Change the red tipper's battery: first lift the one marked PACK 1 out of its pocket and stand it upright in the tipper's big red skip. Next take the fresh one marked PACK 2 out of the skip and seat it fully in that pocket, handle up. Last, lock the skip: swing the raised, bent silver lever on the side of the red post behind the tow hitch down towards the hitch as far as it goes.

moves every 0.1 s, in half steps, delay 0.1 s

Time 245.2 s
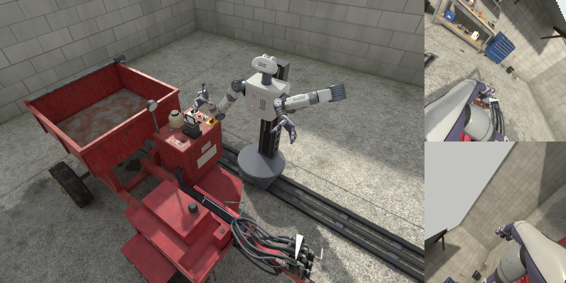C544 R470755604553491416416481449096t515488623i521606624m504606625r487607622l472604602e493838687 L584744507445523420416484553096t515512623i521394624m504394625r487393622l472396602e666711557

hold
R500498500 L500498500
R500492500e500492500 L500492500e500492500
R500482500e500480500 L500482500e500480500
R500472500e502470501 L500470500e500470500
R500464500e502462501 L500462500e500462500
R500454500e498456499 L500456500e500456500
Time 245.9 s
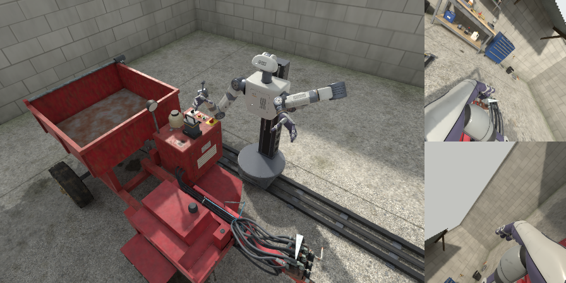C544 R470750604553491416416481449096t515488623i521606624m504606625r487607622l472604602e493832687 L583738507445523420416484553096t515512623i521394624m504394625r487393622l472396602e666706557

R500446500e492450497 L500448500e502454501
R500446500e492450497 L500446500e502454504
R500448500e494452498 L500448500e502454504
R500454500e498454499 L500454500e502454501
R500454500e500454500 L500454500e500454500
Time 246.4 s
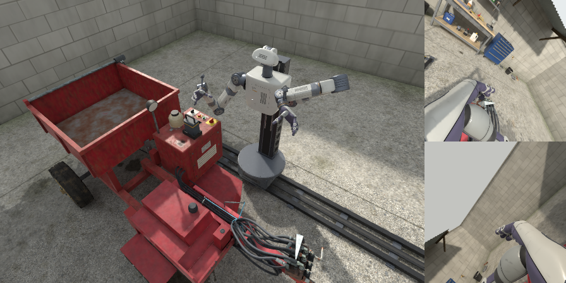C544 R470738604553491416416480449096t515488623i521606624m504606625r487607622l472604602e492822686 L584726507445523420416484553096t515512623i521394624m504394625r487393622l472396602e666697557

R500454500e502454501 L500454500e500454500
R500454500e500454500 L500454500e500454500
R500456500e502456501 L500456500e500456500
R500458500e503458499 L500458500e498456499
R500456500e502456501 L500456500e500456500
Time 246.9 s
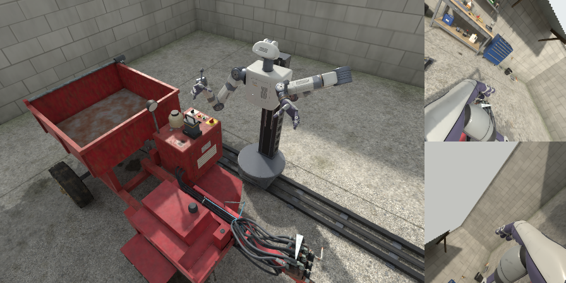C544 R470725604553491416416480449096t515488623i521606624m504606625r487607622l472604602e492809686 L584714507445523420416484553096t515512623i521394624m504394625r487393622l472396602e666683557

R500456500e502456501 L500456500e500456500
R500454500e500454500 L500454500e500456500
R500456500e502456501 L500456500e500456500
R500454500e500454500 L500454500e500454500
R500456500e502456501 L500456500e500454500
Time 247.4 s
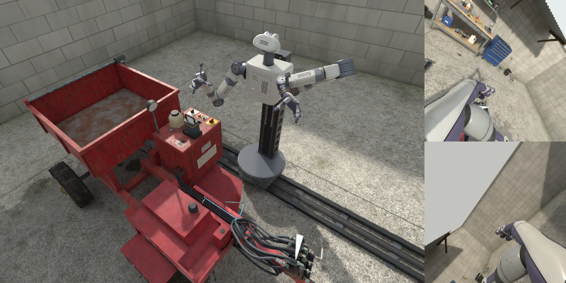C544 R470714604553491416416481449096t515488623i521606624m504606625r487607622l472604602e492797686 L584703507445523420416484553096t515512623i521394624m504394625r487393622l472396602e666672557

R500456500e500456500 L500454500e500454500
R500456500e500456500 L500456500e500456500
R500456500e500456500 L500456500e500456500
R500456500e500456500 L500456500e500456500
R500458500e503458499 L500458500e498456499
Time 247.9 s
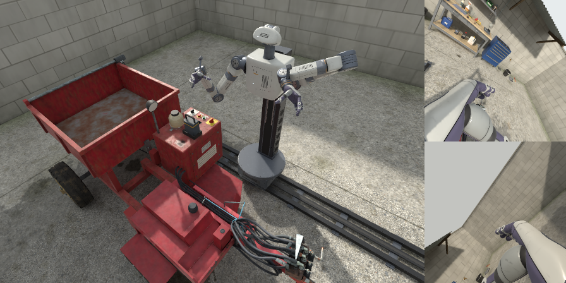C544 R470703604553491416416481449096t515488623i521606624m504606625r487607622l472604602e492786686 L584692507445523420416484553096t515512623i521394624m504394625r487393622l472396602e666661557

R500456500e500456500 L500456500e500456500
R500456500e500456500 L500456500e500456500
R500458500e502456501 L500458500e500456500
R500458500e503456499 L500458500e498456499
R500460500e504458500 L500460500e499456497
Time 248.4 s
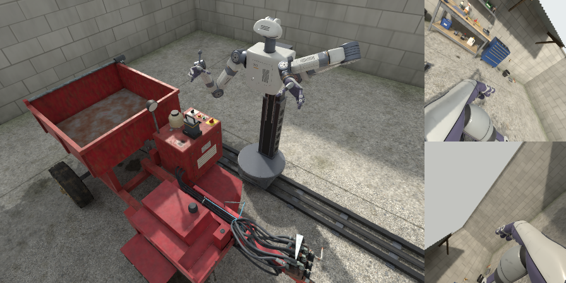C544 R470692604553491416416480449096t515488623i521606624m504606625r487607622l472604602e492775686 L584681507445523420416484553096t515512623i521394624m504394625r487393622l472396602e666650557

R500466500e511462502 L500466500e496458495
R500476500e511472502 L500478500e498468496
R500486500e506484502 L500488500e499482497
hold
hold
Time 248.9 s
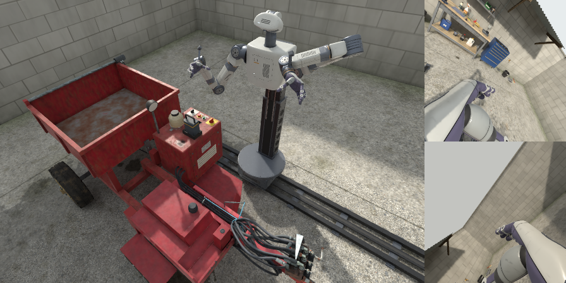C544 R470687604553491416416481449096t515488623i521606624m504606625r487607622l472604602e494770687 L584676507445523420416484553096t515512623i521394624m504394625r487393622l472396602e666643556

hold
B500498500
B500493501
B500485502
B500476502
B500468503
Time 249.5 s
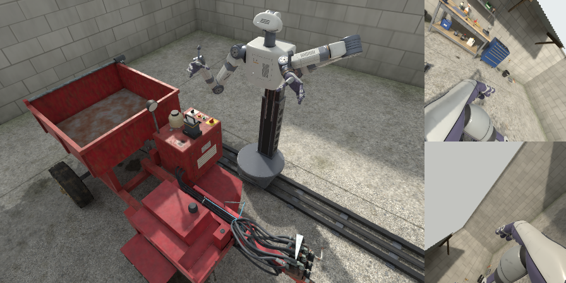C544 R468687606553491416416480449096t515488623i521606624m504606625r487607622l472604602e489769690 L582676509445523419416484552096t515512623i521394624m504394625r487393622l472396602e662643561

B500460504
B500453504
B500447505
B499442506
B499438506
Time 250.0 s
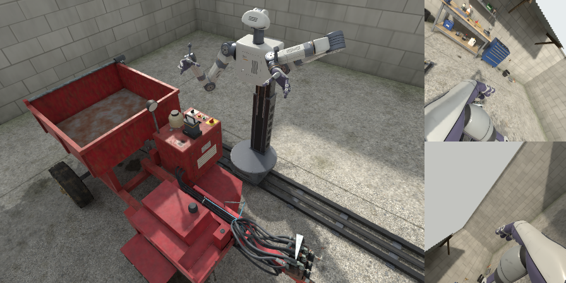C544 R452687618554491417417480448096t515488623i521606624m504606625r487607622l472604602e473769702 L567676524446523419416484551096t515512623i521394624m504394625r487393622l472396602e648643574

B499434506
B498432507
B498430507
B498430507
B497431506
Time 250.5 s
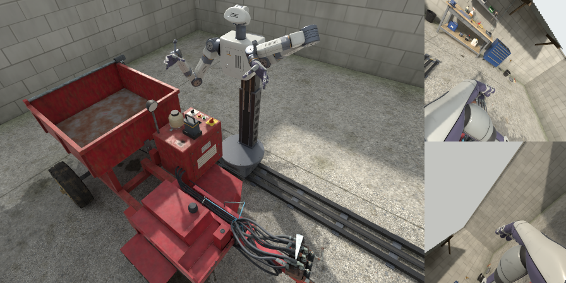C544 R422687641557491418418480446096t515488623i521606624m504606625r487607622l472604602e439769727 L540676550449523417414484549096t515512623i521394624m504394625r487393622l472396602e617643605

B496433506
B497436506
B497439506
B496444506
L501500498 B497450505
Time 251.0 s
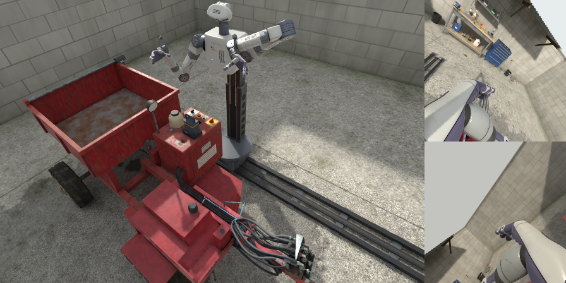C544 R397687662559491419420481444096t515488623i521606624m504606625r487607622l472604602e412769748 L516676573451523416413484547096t515512623i521394624m504394625r487393622l472396602e593643630

B498456504
B497464503
B497471503
B499479502
B499488501
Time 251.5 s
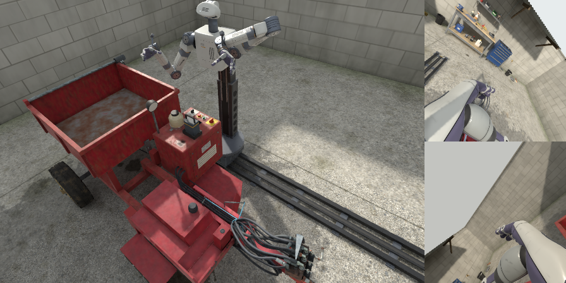C544 R381687674560491420420481443096t515488623i521606624m504606625r487607622l472604602e397769758 L502675587452523415412485545096t515512623i521394624m504394625r487393622l472396602e580643643

B499495501
hold
hold
hold
hold
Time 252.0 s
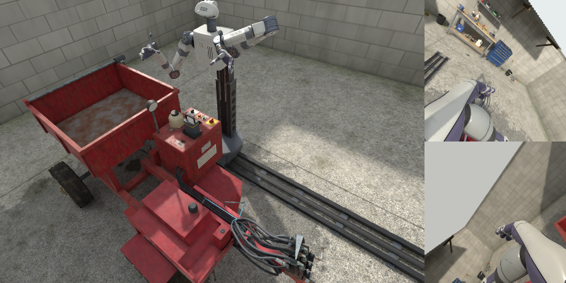C544 R381687674560491420421480442096t515488623i521606624m504606625r487607622l472604602e396769759 L502676588452523415412484545096t515512623i521394624m504394625r487393622l472396602e579643644

hold
L500502500
L501510498503500502500
L502522497510502506500e508508498
L500536496519504512500e514514500
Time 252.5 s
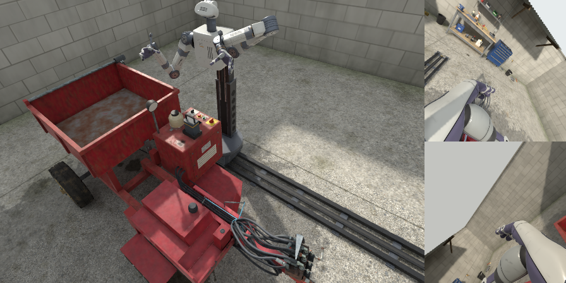C544 R380687675560491420421481442096t515488623i521606624m504606625r487607622l472604602e396769759 L501677588452524416412483545096t515512623i521394624m504394625r487393622l472396602e579644643

L500552496525504516500e521522497
L498568499531504522500e523530493
L496580502539506527500e528536494
L489590510547506534500e533542493
L483598520553506543500e536550492
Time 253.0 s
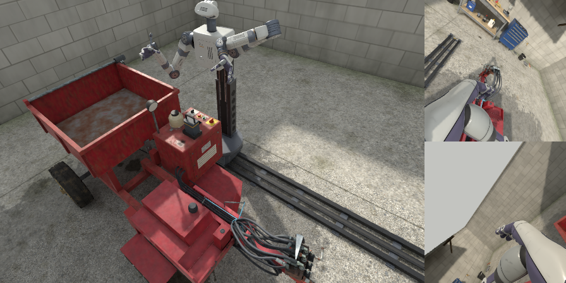C544 R380687675560491420421481442096t515488623i521606624m504606625r487607622l472604602e396769759 L500693588443535425420456541096t515512623i521394624m504394625r487393622l472396602e585651642

L473602531558506551500e536558492
L462598542563504557500e534564491
L449590555569502563500e535574489
L440578564574500570500e530582490
L429560571577496577500e533588490
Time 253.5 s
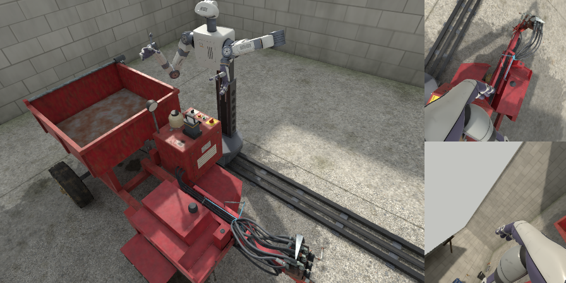C544 R380687675560491420421481442096t515488623i521606624m504606625r487607622l472604602e396769759 L490717599423536447454411506096t515512623i521394624m504394625r487393622l472396602e594668640

L424536570581492582500e525594490
L421516568586486585500e515600488
L421494557588482585500e510602488
L424478544591478584500
L433468526594474583500e496608488
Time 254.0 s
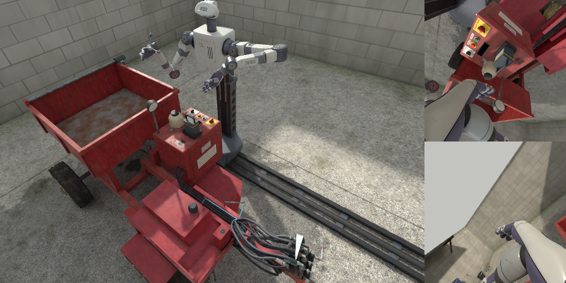C544 R380687675560491420421481442096t515488623i521606624m504606625r487607622l472604602e396769759 L471721615412509454524424440096t515512623i521394624m504394625r487393622l472396602e598692637

L444466510596470580500e488604490
L454470490599466575500e480604490
L462484478601464569500e469608490
L468502468599464561500e463604491
L473526464598464551500e457598494
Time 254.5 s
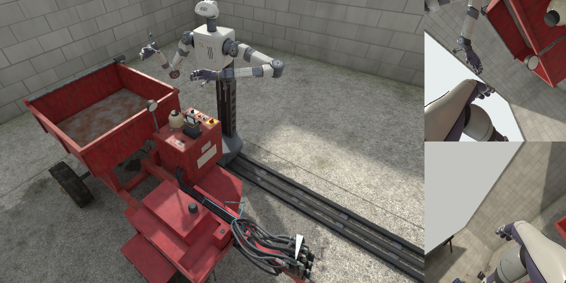C544 R380687675560491420421481442096t515488623i521606624m504606625r487607622l472604602e396769759 L460714614426503432567518428096t515512623i521394624m504394625r487393622l472396602e592717634

L475546468596464542500e454590494
L476564478593464533500e451584495
L478578491589468524500e447576497
L476590504583470515500e447566497
L475594517576474508500e444558498
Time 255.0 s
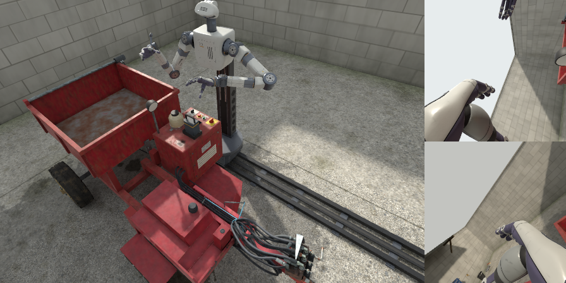C544 R380687675560491420421481442096t515488623i521606624m504606625r487607622l472604602e396769759 L454730608442542430565576491096t515512623i521394624m504394625r487393622l472396602e580737633

L476594530570478502500e446554499
L479588541563482497500e449546498
L482582548555484492500e451540499
L485572550546486491500e455532500
L489562547540490490500e461526501
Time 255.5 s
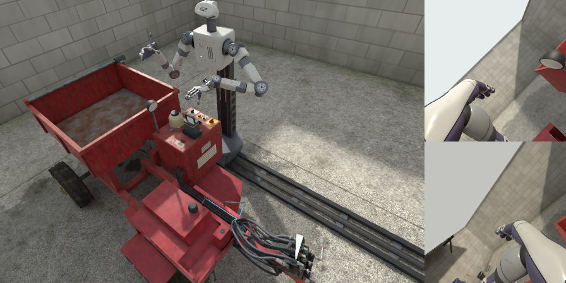C544 R380687675560491420421481442096t515488623i521606624m504606625r487607622l472604602e396769759 L449754617453575454562566543096t515512623i521394624m504394625r487393622l472396602e567749633

L492550542533492490500e467520500
L494538536524494492500e474516500
L496528528516496494500e481512500
L498516518510498495500
hold
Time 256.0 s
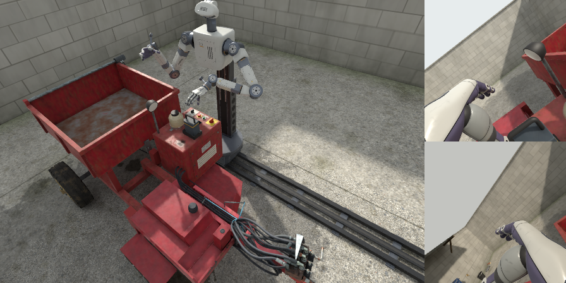C544 R380687675560491420421481442096t515488623i521606624m504606625r487607622l472604602e396769759 L448765627461587470563550560096t515512623i521394624m504394625r487393622l472396602e561752633

hold
L500500500
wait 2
L497512498t500491501i500509501m500509500r500510500l500507504
L493526496t500489501i500512501m500512500r500512500l500509505
L493536493500502500500t500487501i500514501m500512500r500512500l500509504
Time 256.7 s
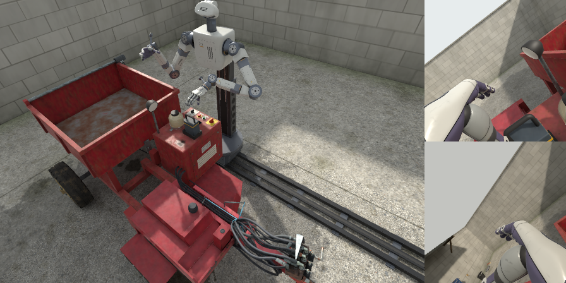C544 R380687675560491420421480442096t515488623i521606624m504606625r487607622l472604602e396769759 L447767628461587471563548561093t515507624i521400625m504398625r488399622l472399604e561753634

L493538493t500488500i500511500m500512500r500512500l501510504
L491538492t500488500i500512500m500512500r500512500l501508503
L490536494t500488500i500511500m500512500r500512500l500516502
L493536493t500488500i500511500m500512500r500512500
L494532494t500495500i500501500m500501500r500505500l500505499
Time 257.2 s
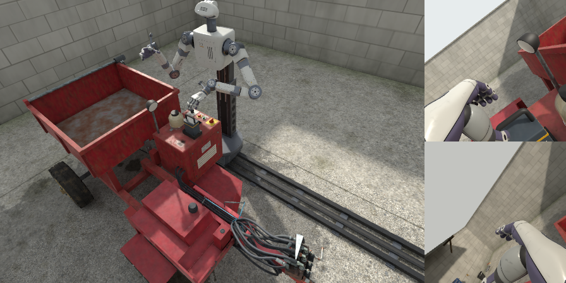C544 R380687675560491420421481442096t515488623i521606624m504606625r487607622l472604602e396769759 L445776626461587471564548560055t515489624i521419626m504417625r488417622l473418610e561756637

L495520497t501484498i500507499m500504499r500505500l500501499
Lt500498500i500503500m500503500
Lt500494499i500506499
Lt501485496i500511498m500508499l500501500
Lt500503500i500499500m500501500
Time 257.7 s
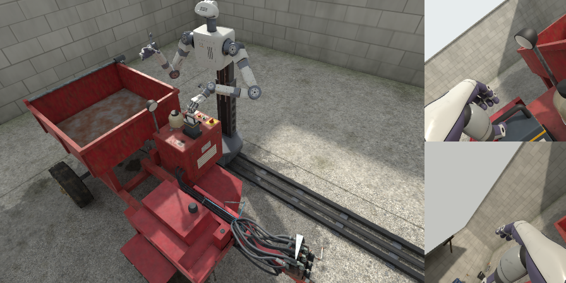C544 R380687675560491420421481442096t515488623i521606624m504606625r487607622l472604602e396769759 L444780625461587471564548560038t515478624i521427625m504424625r488424622l472422609e561756638

L497506498t499500501i500502501m500505500r500505500l500506500
L490516494t499503502i500501501m500504500
L482530491t500499501m500504500r500505500l500505500e485508502
L478540486500498500500t500497500i500505500m500504500r500505500l500505500e481512504
L476544485t500497500i500505500m500504500r500505500l500505500e480514506
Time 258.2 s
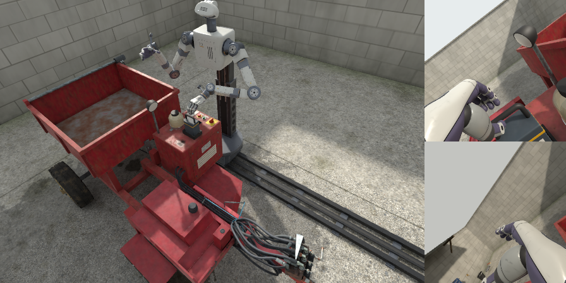C544 R380687675560491420421480442096t515488623i521606624m504606625r487607622l472604602e396769759 L442784624461587471564548560028t515475624i521432625m504431625r488429622l472428609e559758638

L480538487t500496500m500504500r500505500l500505500
L486526491i500505500m500504500r500505500l500505500
Lt500497500i500505500m500504500r500505500l500505500
Lt500497500i500505500m500504500r500505500l500505500
Lt500496500i500505500m500504500r500505500l500505500
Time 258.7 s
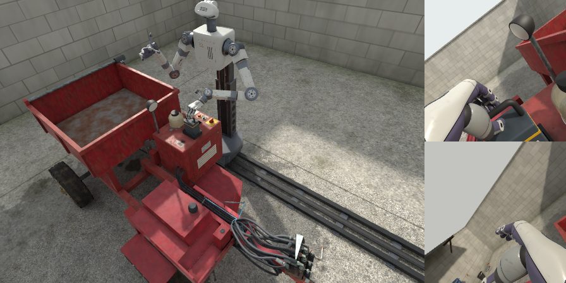C544 R380687675560491420421481442096t515488623i521606624m504606625r487607622l472604602e396769759 L439791621461587471563548561017t515470624i521439625m504437625r488437622l472436609e556760639

Lt500496500i500505500m500504500r500505500l500505500
Lt500496500i500501500m500504500r500505500l500505500
Lt500496500m500504500r500505500l500505500
Lt500496500m500504500r500506500l500505500
Lt500496500m500505500r500505500l501504500
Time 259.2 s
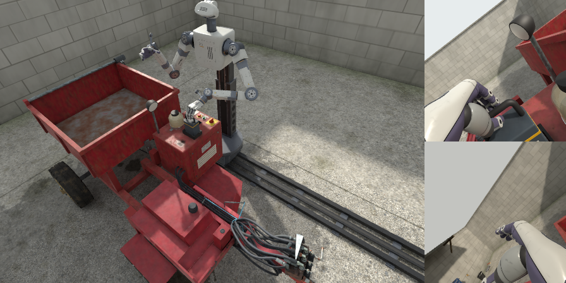C544 R380687675560491420421481442096t515488623i521606624m504606625r487607622l472604602e396769759 L439790621461587471563548561007t516464624i521441626m504443625r488445622l472443609e556760639

Lt499496500m500505500r500501499l501500500
Lt499500500m500505500r500500499
Lt500492497i500505498m500501499r500503499l500502499
Lt502479491i499512495m500503497r501504499l500502499
Lt504468484i499518492m500507495r501505498
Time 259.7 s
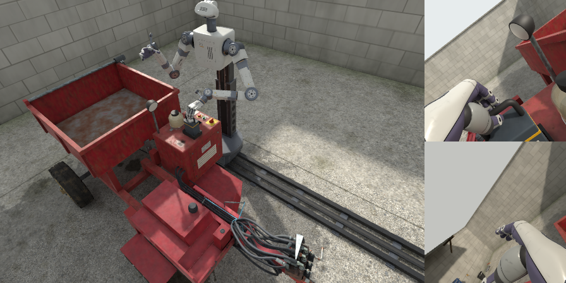C544 R380687675560491420421481442096t515488623i521606624m504606625r487607622l472604602e396769759 L439790621461587471563548560003t515463625i521442626m504447626r487446622l472444609e556760639

Lt505467482i499519492m501508495r501506497l501503499
Lt504469483
Lt504470484m501506497
L501494503
L498486503r501503499
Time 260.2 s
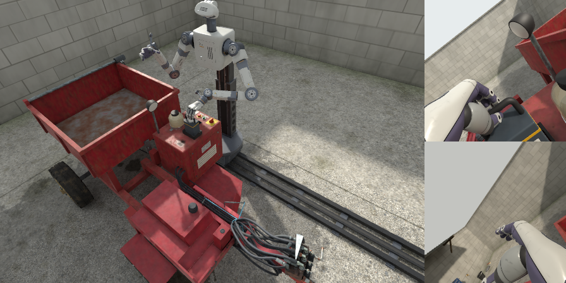C544 R380687674560491420421481442096t515488623i521606624m504606625r487607622l472604602e396769759 L439791621462588471563548561000t517458623i524444625m505449623r488449621l472444609e556760639

L498472503l502503499
L498456503
L499438502t503469483i496517492l501501500
L502422501
L504394505e491472466
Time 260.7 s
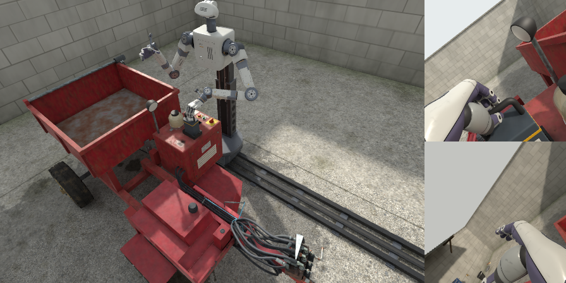C544 R380687674560491420421481442096t515488623i521606624m504606625r487607622l472604602e396769759 L438785621462588471563548561000t518460623i525445625m505449624r488449621l473445609e556758637

L502376504e482468458
L500368504e473468457
L495372508e459472457
L490370512499500502500e447472457
L485374516e433474460
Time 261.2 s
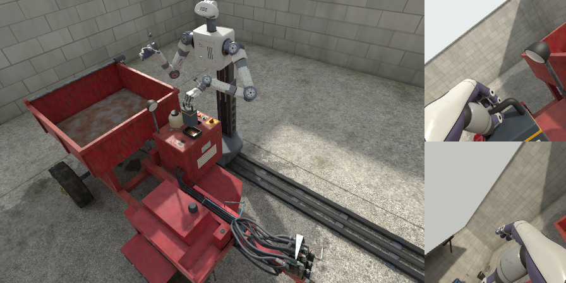C544 R380687674560491420421481442096t515488623i521606624m504606625r487607622l472604602e396769759 L438757621461587471563548561000t518460623i526445624m505449624r488449621l473444609e548752627

L481378519499500502500e422472462
L479394518e422472467
L483416515e437474472
L491444511499498502500e456484484
Le479492492
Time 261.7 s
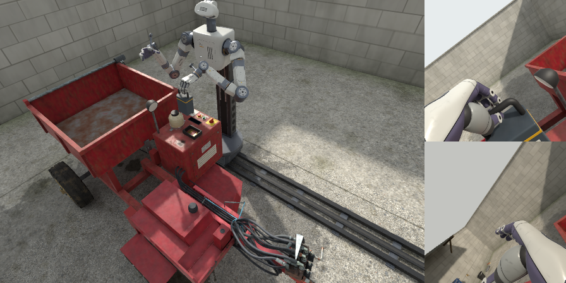C544 R380687674560491420421481442096t515488623i521606624m504606625r487607622l472604602e396769759 L433734625460587471563549560000t518460623i526445624m505449624r488449621l473444609e532746621

L502486504
hold
hold
hold
hold
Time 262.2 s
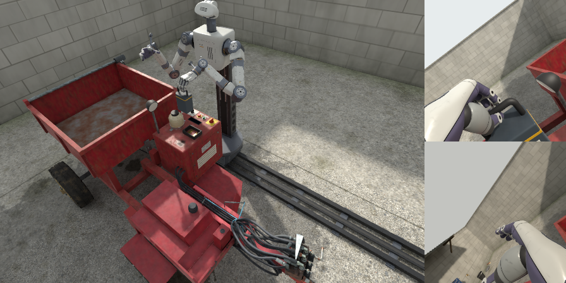C544 R380687674560491420421481442096t515488623i521606624m504606625r487607622l472604602e396769759 L433733625460587470562549561000t518460623i526445624m505449624r488449621l473444609e531746621

L504488505
hold
hold
hold
hold
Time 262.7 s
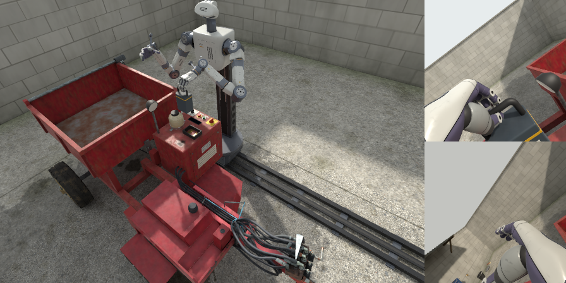C544 R380687674560491420421481442096t515488623i521606624m504606625r487607622l472604602e396769759 L433733625460587470562550561000t518460623i526445624m505449624r488449621l473444609e531746621

B500499494
B500495484
B499491472
L498488511 B499487462
B500484451
